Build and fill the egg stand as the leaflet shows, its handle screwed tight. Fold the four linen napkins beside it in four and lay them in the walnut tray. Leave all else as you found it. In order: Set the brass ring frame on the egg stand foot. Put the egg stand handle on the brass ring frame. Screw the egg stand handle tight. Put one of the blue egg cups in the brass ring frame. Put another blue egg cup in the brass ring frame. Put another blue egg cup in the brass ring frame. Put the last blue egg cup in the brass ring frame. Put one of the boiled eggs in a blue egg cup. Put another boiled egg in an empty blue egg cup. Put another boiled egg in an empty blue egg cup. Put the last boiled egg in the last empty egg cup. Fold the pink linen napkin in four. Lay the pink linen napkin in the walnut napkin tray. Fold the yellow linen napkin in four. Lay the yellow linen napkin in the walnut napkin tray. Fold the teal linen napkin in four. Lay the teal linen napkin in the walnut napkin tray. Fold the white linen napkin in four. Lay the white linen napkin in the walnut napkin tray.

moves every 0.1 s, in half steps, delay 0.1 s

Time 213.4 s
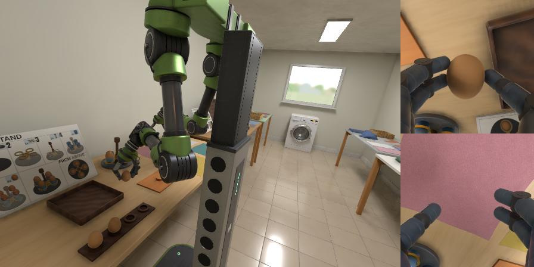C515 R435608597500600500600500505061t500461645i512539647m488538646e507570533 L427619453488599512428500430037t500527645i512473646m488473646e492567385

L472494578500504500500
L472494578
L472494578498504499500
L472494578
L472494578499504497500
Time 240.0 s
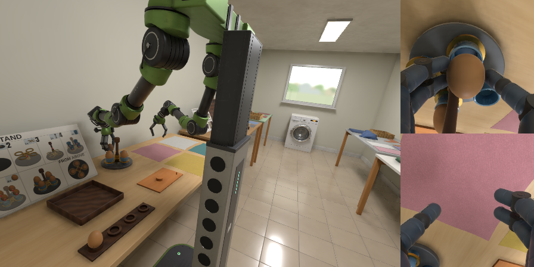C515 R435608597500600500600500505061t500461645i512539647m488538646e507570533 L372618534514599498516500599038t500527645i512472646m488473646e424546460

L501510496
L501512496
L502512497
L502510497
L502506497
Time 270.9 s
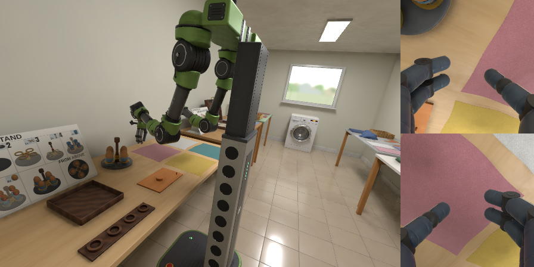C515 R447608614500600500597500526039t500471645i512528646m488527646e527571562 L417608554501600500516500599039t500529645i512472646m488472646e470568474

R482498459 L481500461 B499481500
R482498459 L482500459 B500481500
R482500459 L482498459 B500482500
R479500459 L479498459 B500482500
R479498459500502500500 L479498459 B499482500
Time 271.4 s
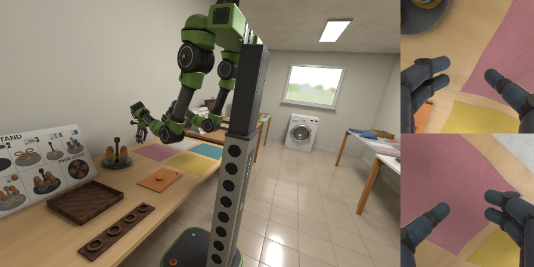C515 R447608615500600500597500526039t500471645i512528646m488527646e531572568 L417608555500600500516500599039t500529645i512472646m488472646e475569479

R482498459 L482498459 B499482500
R484498460 L482498459 B500482501
R484498460 L484498460 B500482500
R481498463 L481500463 B500482500
R481500463 L481500463 B499483500
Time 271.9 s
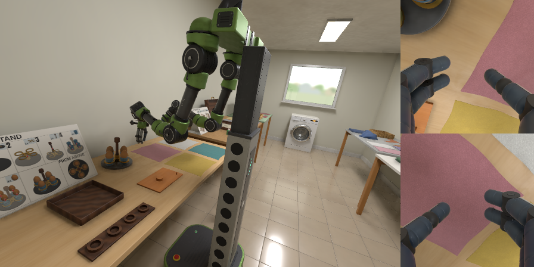C515 R447608615500600500597500525039t500471645i512528646m488527646e536572574 L417608555501600500516500599039t500529645i512472646m488472646e479570484

R484498463 L481498463 B500483501
R484498463 L482498462 B500483500
R484498463 L484498463 B500484500
R482500466 L485500466 B499485500
R485498466 L485500466 B499485500
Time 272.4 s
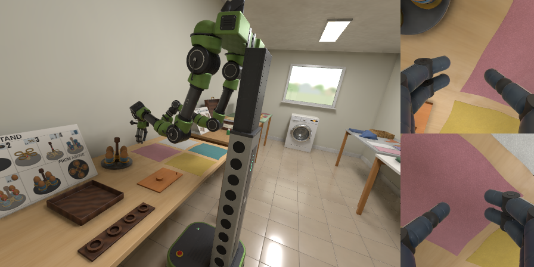C515 R447608615500600500597500525039t500471645i512528646m488527646e539572581 L417608555501600500516500599039t500529645i512472646m488472646e483570489

R485498466 L486500467 B500485500
R486498467 L485498468 B500485500
R486498471 L486498471 B500486500
R486498471 L486498471 B499486500
R487498472 L487498472 B500487500
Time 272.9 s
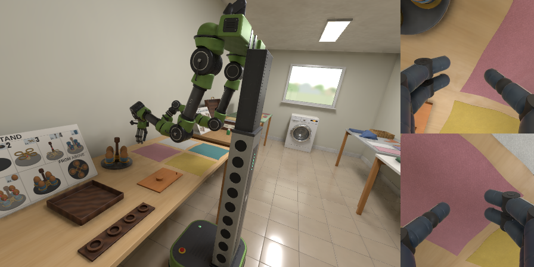C515 R447608615500600500597500525039t500471645i512528646m488527646e542572586 L417608555501600500516500599039t500529645i512472646m488472646e486570494

R488498471 L487498472 B500488501
R489498473 L489498473 B500489500
R488500475 L488500475 B499489500
R490500476 L490500476 B500489500
R493498478 L491498477 B500490501
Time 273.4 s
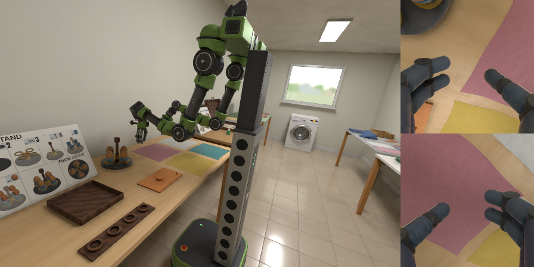C515 R447608614500600500597500525039t500471645i512528646m488527646e544572591 L417608555501600500516500599039t500529645i512472646m488472646e489570498

R493498481 L492498480 B500491500
R493498481 L492498483 B500492500
R493498481 L492498483 B500492500
R492500483 L494500484 B500493500
R495500487 L496500485 B500494500
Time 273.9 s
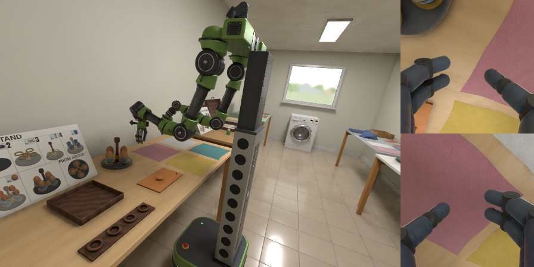C515 R447608614500600500597500525039t500471645i512528646m488527646e545572594 L416608555501600500516500599039t500529645i512472646m488472646e490570501

R496498488 L496498488 B500495500
R496498488 L496498488 B499495500
R497498491 L497498491 B500496500
R498498492 L498498492 B500497500
R499498494 L499500494 B500498500
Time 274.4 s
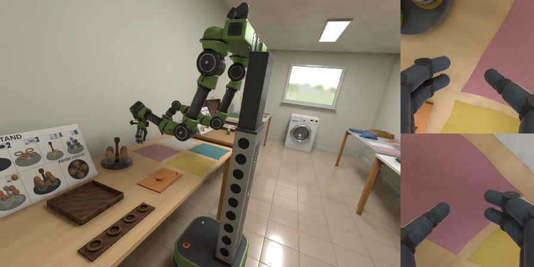C515 R447608614500600500597500525039t500471645i512528646m488527646e546571596 L417608554501600500516500599039t500529645i512472646m488472646e491570503

L499500494 B500498500
hold
hold
hold
R499502502 L499500504500498500500
R493504507500502500500 L496504509500494500500
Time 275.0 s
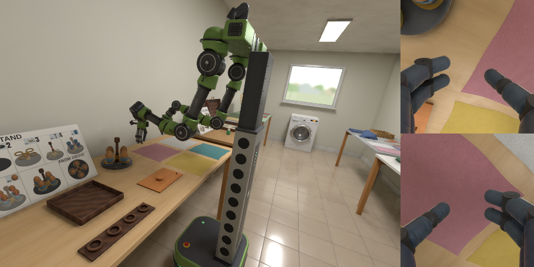C515 R447608614500600500597500525039t500471645i512528646m488527646e546571597 L416608554501600500516500599039t500529645i512472646m488472646e491570504

R484510516500504500500 L487510523500486500500
R477516523500506500500 L480516533500478500500t500499500
R470524530500506500500 L471520546500470500500
R461528536500508500500t500501500 L467524553500466500500
R456528540502508501500t500504499i500497500m500498500 L464528558501464503500i500501500m500501500
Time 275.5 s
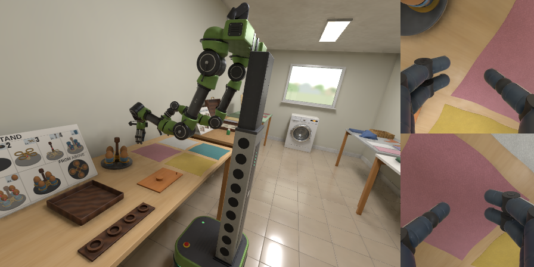C515 R443611618500600499597500523039t500471645i512528646m488527646e542570598 L413611559501600500505500600039t500528645i512472646m488472646e489569506

R452530542502510501500t500501500i500500501m500501500 L463528559501462503500
R454532544502510501500i500499500m500500501 L465530559501462503500
R453532545500510500500t500499500 L464528558501460503500t500499500m500499500
R454536544500510500500m500499500 L465528559501462503500m500501500
R456538540502508501500 L463528559501462503500
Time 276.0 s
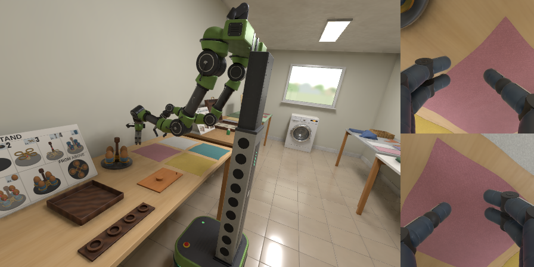C515 R433618627500600500599500516037t500473645i512526647m488527647e532567602 L405617572501600500477500597037t500528645i512473646m488473646e484566512

R462542535502508501500 L465536556502464501500
R468546529502508501500 L468544551502466501500
R477546520 L477552538502472501500t500501500
R487544513501504503500 L484552523499480502500
R494534506 L492544512499488502500
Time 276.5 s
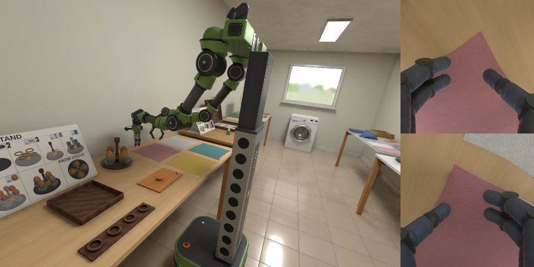C515 R425627635501600500599499510036t500473645i512526646m488526646e523562607 L398626584501600500453500588036t500527645i512473646m488474646e477561519

R498522503 L497528505
R499510502 L499514502
hold
hold
L503500499
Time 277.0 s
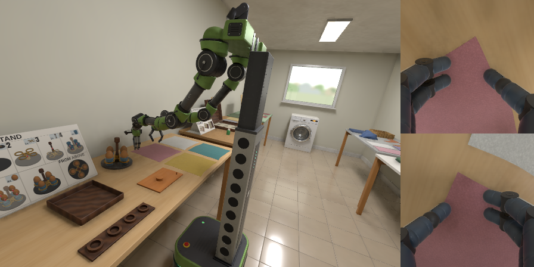C515 R424632636500600500600500509036t500473645i512526646m488526646e521561608 L396632585500600500449500586037t500528645i512473646m488474646e475559522

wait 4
R503500499 L502498501
hold
hold
R503498499 L503498499
hold
hold
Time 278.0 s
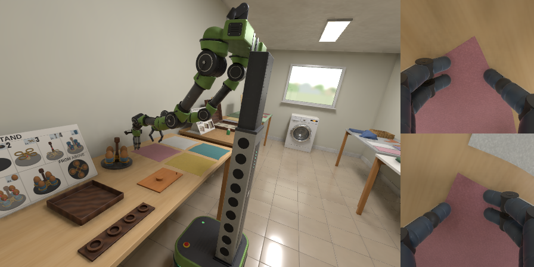C515 R424632636500600500600500509036t500473645i512526646m488526646e522561608 L396632586500600500449500586037t500528645i512473646m488474646e475559522

R503500499 L503500499
R501502498 L503504499
R501508498 L503508499
R501514498 L503512499
R502518497 L503516499
R502520497499500502500 L503520499
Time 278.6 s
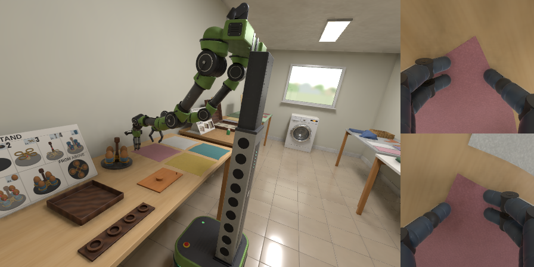C515 R424634636500600500600500509036t500473645i512526646m488526646e521560608 L397634586500600499449501586037t500528645i512473646m488474646e475559522

R501518496 L503520499
R502518497501500503500 L503518499
R501512498 L503514499
R501508498 L503508499
R501504498 L501504498
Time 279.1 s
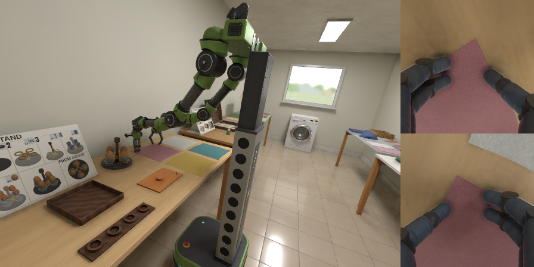C515 R424638635499600500600501509036t500473645i512526646m488526646e521560608 L397638586500600500449501586037t500528645i512473646m488474646e474558523

hold
hold
hold
R501502498499500497500m500500501
R501502498499500494500t500503501i500497501m500498501 L503502499t500497500i500503500m500502500
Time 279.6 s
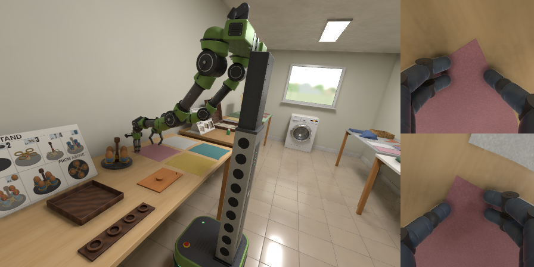C515 R424638635499600500600501509036t500473645i512526646m488526646e520560608 L397638586500600500449500586037t500527645i512473646m488474646e474558523

Rt500505499i500496499m500496499 Lt500492498i500506499m500505499
R501502498501500496500t500515496i500489497m500488497 Lt500484495i500512497m500512497
Rt500521492i500484495m500483495 Lt500480493i500515496m500516496
Rt500514495i500489497m500489497 Lt500487496i500511497m500511497
Rt500504500i500495500m500496500 Lt500511505i500493503m500492503
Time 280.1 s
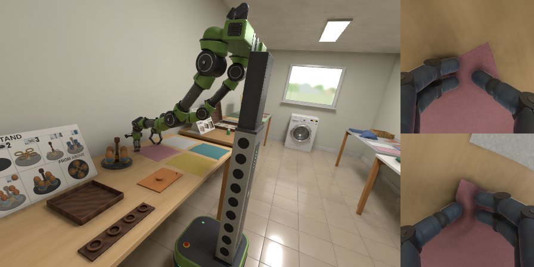C515 R423639635502600500600498510008t500489640i512514643m488514643e519559608 L397639586500600500449501586007t500510640i512486643m488486643e474558523

Rt500497503i500500502 Lt500516506
Rt500495504i500502502m500502502 Lm500489503
Rt500496503i500502502m500502502 L502500497t500508502i500493502m500493502
Rt500496502 Lt500506501i500495501m500495501
Ri500502501m500501501 L501498498i500495501
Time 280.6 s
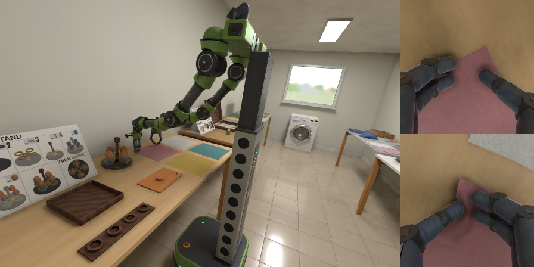C515 R424639635502600500600498510010t500487644i512514645m488514645e519559608 L397638586500600500449500586027t500522645i512479646m488478646e474558523

Rt500499501i500501501 Lt500505501i500495501m500496501
hold
Li500501500
Rm500499500
Lm500499500
Rt500506498i500495499m500495499 Lt500495500i500507499m500505500
R503502499t500514494i500489496m500489496 L502502501
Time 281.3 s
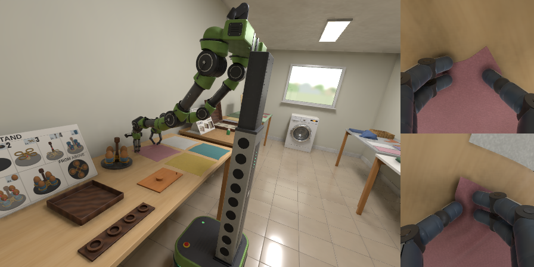C515 R423638635502600500600498510011t500486644i512514646m488514646e519559608 L397638586500600500449500586033t500526646i512476647m488476647e474558523

Rt500521489i500483493m500484493 Lt500495500i500506500m500505500
Rt500517491i500485494m500485494 L503504499t500495500i500505500m500506500
Lt500495500i500505500m500505500
Rt500513494 Lt500495500i500506500m500505500
Lt500495500i500505500m500505500
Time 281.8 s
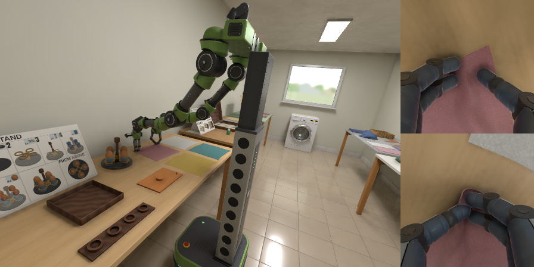C515 R424639635502600500600498510000t500495641i512506644m488507644e518559608 L397638586500600500449500586018t500519646i512484647m488483647e474558523

Lt500495500i500505500m500505500
Rt500514493i500488494m500487494 Lt500494500i500506500m500505500
Lt500494500i500505500m500505500
Lt500494500i500506500m500505500
Lt500500499i500506500m500506500
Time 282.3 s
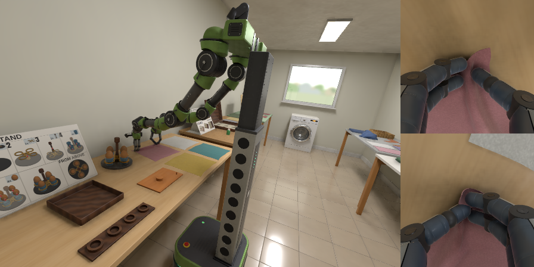C515 R424639635502600500600498510000t500495641i512506644m488507644e518559608 L397638587500600500449500586005t500513646i512492647m488490647e474558523

L503504495i500506500m500506500
Li500506499m500506499
Lm500506500
Li500501499m500501500
Lt500490496i500507496m500507496
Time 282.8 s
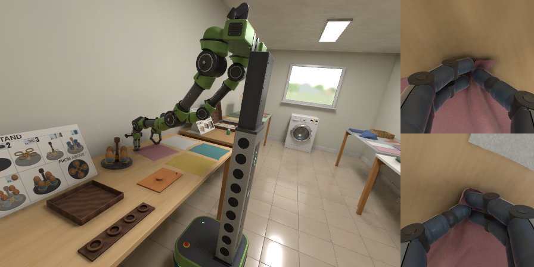C515 R424639635502600500600498510000t500495641i512506644m488507644e518559608 L397638586500600500449500586000t500514645i512499647m488497647e474558523

Lt500481491i500514493m500512493
Lt500477488i500517490m500516491
hold
Li500517491m500513493
hold
hold
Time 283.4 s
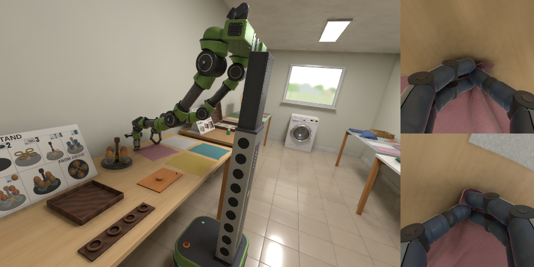C515 R424639635502600500600498510000t500495641i512506644m488507644e519559608 L397638586500600500449500586000t500511644i512500645m488501644e474558523

hold
hold
hold
hold
hold
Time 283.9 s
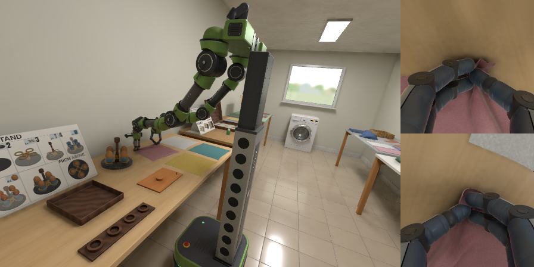C515 R424639635502600500600498510000t500495641i512506644m488507644e518559608 L397638586500600500449500586000t500511644i512500646m488501644e474558523

hold
hold
hold
hold
hold
hold
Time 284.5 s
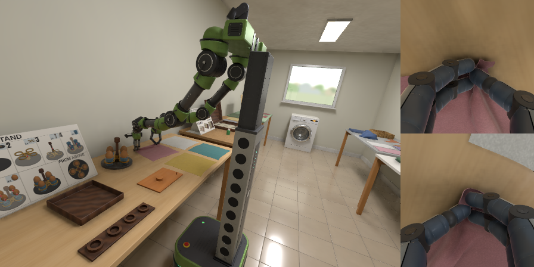C515 R424639635502600500600498510000t500495641i512506644m488507644e518559608 L397638586500600500449500586000t500511644i512500646m488501644e474558523

hold
hold
hold
hold
hold
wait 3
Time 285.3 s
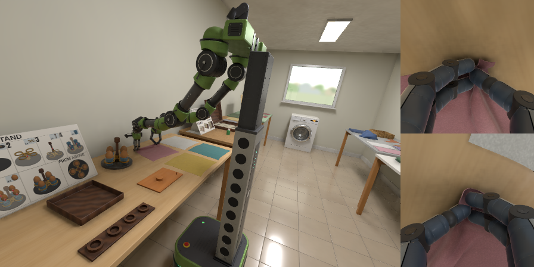C515 R424639635502600500600498510000t500495641i512506644m488507644e518559608 L397638586500600500449500586000t500511644i512500646m488501644e474558523

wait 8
R503496499 L501496498
R504492498 L502492497
R505484496501500503500 L503484495
R508474496 L504476493
R512466493499500504500 L508468491502498501500
R513462492499500504500 L512462489
R517462490499500504500 L516460487503500502500
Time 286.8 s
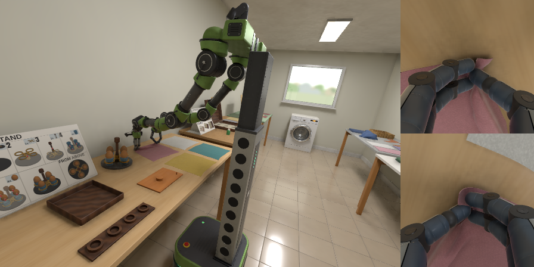C515 R424635635501600500600499510000t500495641i512506644m488507644e521561607 L397635585500600500448500586000t500511644i512500646m488501644e476560522

R519462489499500504500 L517460485503500502500
R522462488499500504500 L520462485505500503500
R525464488498500506500 L523464484
R528466487498500506500 L527466482505500503500
R529468486 L528468480505500503500
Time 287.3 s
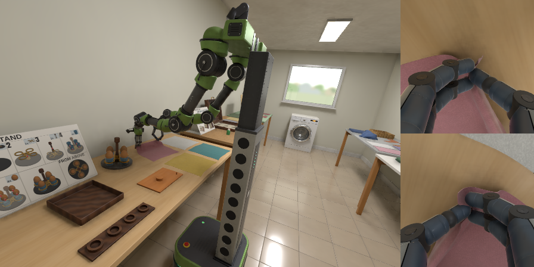C515 R428628632497600500599503510000t500495641i512506644m488507644e529565605 L401627583498600503448497585000t500511644i512500646m488501644e482564517

R532470485499500504500 L529472479505500503500
R533474484501500506500 L531474480505500503500
R534476482501500506500 L531476480
R534480482501500506500 L533478479503500502500
R533482484499500504500 L531482480503500502500
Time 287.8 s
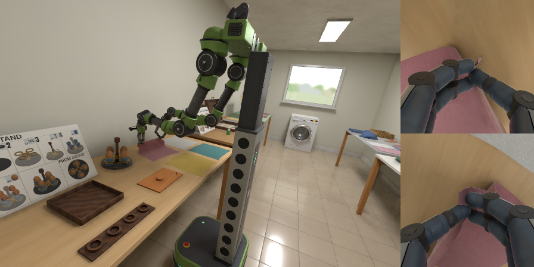C515 R434622629492600499599508509000t500495641i512506644m488507644e537569602 L407621579496600506448492585000t500511644i512500646m488501644e490568511

R529486486499500504500 L527486482503500502500
R523490491 L520490485
R516494494499500502500 L514494490502500501500
hold
L504498498
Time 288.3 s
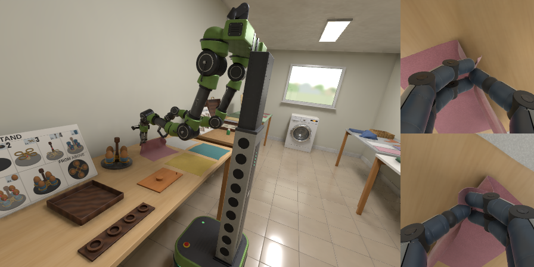C515 R439619626489599499599511509000t500495641i512506644m488507644e544571599 L412619576494599508448490585000t500511644i512500646m488501644e495570507

L501498498
hold
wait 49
R506500499502500501500 L502500497
R509500497 L506500494501500503500
R518500491506500502500 L512500489501502506500
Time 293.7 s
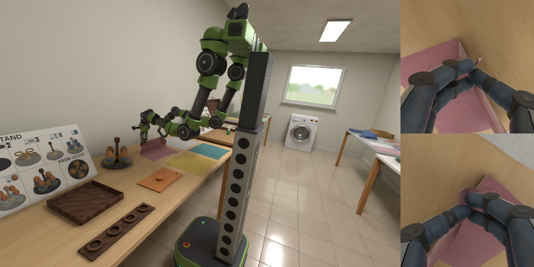C515 R439619626489599499599511509000t500495641i512506644m488507644e544571599 L412618575494599509448490585000t500511644i512500646m488501644e496571507

R526500486508500503500 L520500485502502508500
R532500481511500505500 L525500481501504510500
R537502477513498506500 L527500477501504513500
R540502476513498506500 L530502474501504513500
R541504475513498506500 L531506472501502513500
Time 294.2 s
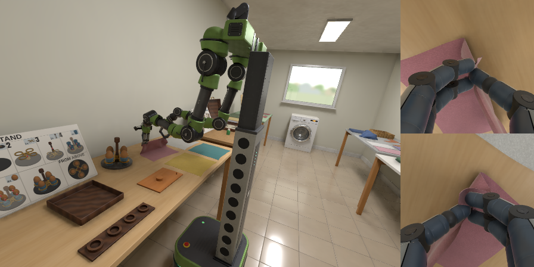C515 R444619622487599504599513510000t500495641i512506644m488507644e551573596 L416618573489599510451486586000t500511644i512500646m488501644e502572503

R540504476511500505500 L531508472502502511500
R540508476510500507500 L529510471503502509500
R540510476507498507500 L528514473503504509500
R540516476507498507500 L526518472503504509500
R537520477506498506500 L525522473503502509500
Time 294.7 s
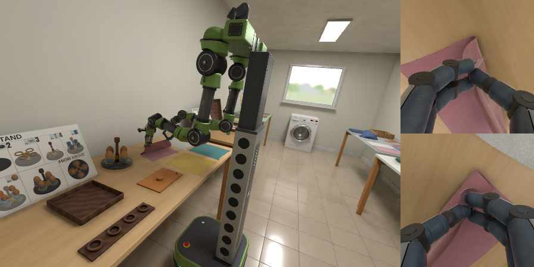C515 R452620617482598512598517512000t500495641i512506644m488507644e563574592 L422620568482598512454480586000t500511644i512500646m488501644e511574496

R536522479506498506500 L525524473504502508500
R535524480506498506500 L524524475504502508500
R537526481506498506500 L524526475504502508500
R537528481506498506500 L523526477503502509500
R537530481506498506500 L523528477503502509500i500517490
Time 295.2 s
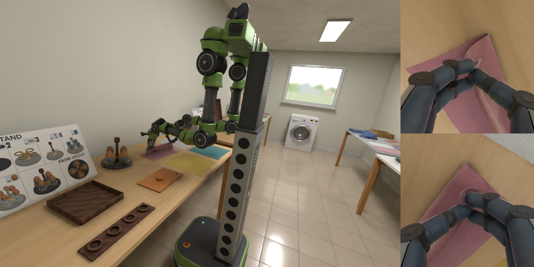C515 R458624612477596515597521514000t500495641i512506644m488506644e573574590 L427625563477596516457475587000t500511644i512500646m488501644e520574491

R534530482507500507500 L522528478502502508500
R533532484507500507500 L519530479502502508500
R533534484506498506500 L518532481502502508500
R532536485506498506500 L515532481502502508500
R528534487504498505500m500487494 L514530483503502507500
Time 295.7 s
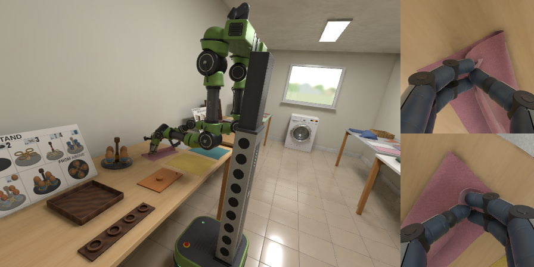C515 R464630608472594518595525516000t500495641i512506644m488506644e582573589 L432631559472594519460471587000t500511644i512500646m488501644e526573486

R526530491504498505500 L512524486503502507500
R519524493t500515492 L508518488
R515518496503500502500 L504514491
L500508493
hold
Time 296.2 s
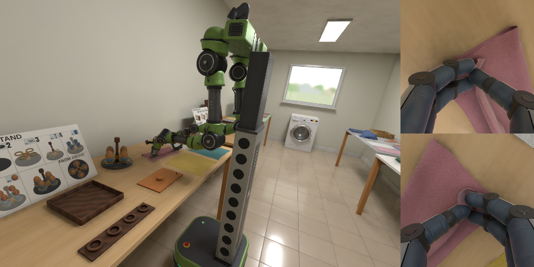C515 R468635605469593520594528517000t500495641i512506644m488506644e587572589 L435636557469593521462468587000t500511644i512500646m488501644e529573484

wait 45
Ri500488494
hold
hold
hold
hold
hold
R507502500t500512494i500490496m500490495 L499498494t500483491i500514492m500509495
R510500499t500500499i500501499m500500499 L501496496t500494497i500499497m500496499
R511498498t500486503i500513502m500512502 L503496495t500508501i500483500m500486501
R513498499t500482504i500517502m500517502 L506494494t500513502i500479501m500481502
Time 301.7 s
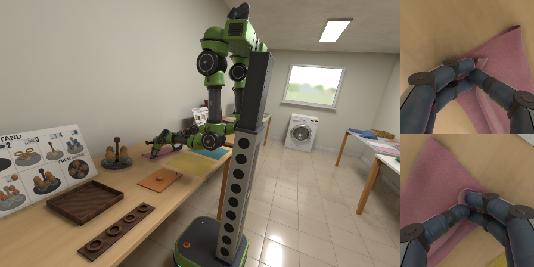C515 R469636605468593520594529517000t500494642i512506644m488506644e587572589 L435636557469593521462468587000t500511643i512499646m488501644e530573484

R511496498t500482503i500516502m500516502 L509496494t500516503i500478501m500476503
R509496497t500491502i500509501m500509501 L511496495t500509502i500488501m500485502
R508496496i500503500 L511496495i500496500m500493501
R508496496 L509496497
R508496496t500501500 L508496496t500499500
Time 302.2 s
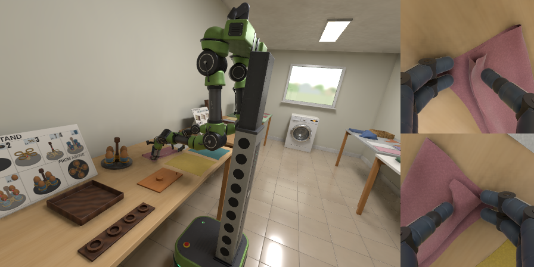C515 R471635604469593521594528517031t500475646i512523646m488523646e589571589 L436635556469593520462468587031t500525646i512476647m488477647e531572483

R508496496 L507498497
L505498496
R505500496 L504498498
R504500498
hold
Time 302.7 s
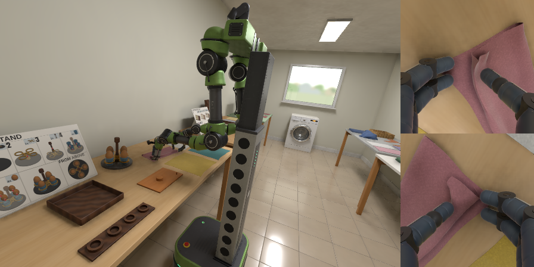C515 R472635604469593521594528517030t500476646i512523646m488523647e590571589 L437635555469593520462468587030t500524646i512477646m488477647e532572482

hold
hold
R502494501499496497500 L503496499498504499500
R502490501499492494500 L501490498497508498500
R498482503499486490500 L498482499492512497500
R495478504500480486500 L494478501489518495500
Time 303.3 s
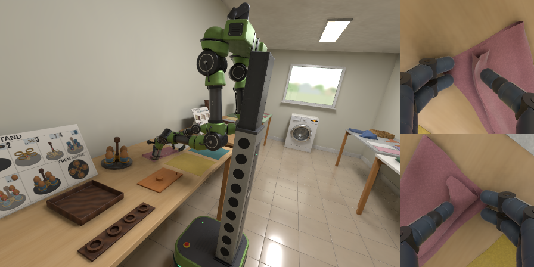C515 R472634604470593520594527519030t500476646i512523646m488523647e590571589 L438634555470593520464469588030t500524646i512477646m488477647e532572483

R493476507498472482500 L493478503486524493500
R492480509496466481500 L492480504483530489500
R490484508496460481500 L491484503485534487500
R490488508496458481500 L489486505485536487500
R490490508497458483500 L489490505485536487500
